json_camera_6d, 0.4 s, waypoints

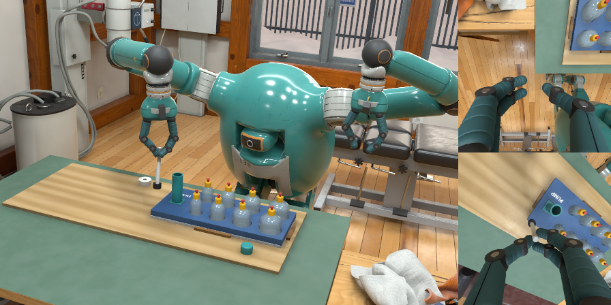R -178 -4 1335, -4 93 38, 95 -9 30, 0, tips 0 -8 145, 12 10 148, -12 3 144. L 344 -21 1345, -6 93 36, -92 -19 34, 24, tips 0 21 145, 12 -20 146, -12 -20 146. Base. Camera 690, 6 -93 -36
{"right": {"position": [-0.178, -0.004, 1.335], "rotation": [-0.315, -0.368, 0.875, 0.948, -0.087, 0.305], "gripper": 0.000, "thumb": [0.000, -0.008, 0.145], "index": [0.012, 0.010, 0.148], "middle": [-0.012, 0.003, 0.144]}, "left": {"position": [0.344, -0.021, 1.345], "rotation": [-0.389, 0.312, -0.867, -0.920, -0.190, 0.344], "gripper": 0.024, "thumb": [0.000, 0.021, 0.145], "index": [0.012, -0.020, 0.146], "middle": [-0.012, -0.020, 0.146]}, "base": [0.000, 0.000, 0.000]}

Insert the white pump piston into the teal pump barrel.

{"right": {"position": [-0.134, -0.048, 1.361], "rotation": [-0.473, -0.347, 0.810, 0.881, -0.174, 0.440], "gripper": 0.000, "thumb": [0.000, -0.001, 0.142], "index": [0.012, -0.002, 0.143], "middle": [-0.012, 0.002, 0.144]}, "left": {"position": [0.344, -0.021, 1.345], "rotation": [-0.389, 0.311, -0.867, -0.920, -0.190, 0.344], "gripper": 0.024, "thumb": [0.000, 0.021, 0.146], "index": [0.012, -0.020, 0.146], "middle": [-0.012, -0.021, 0.146]}, "base": [0.000, 0.000, 0.000]}
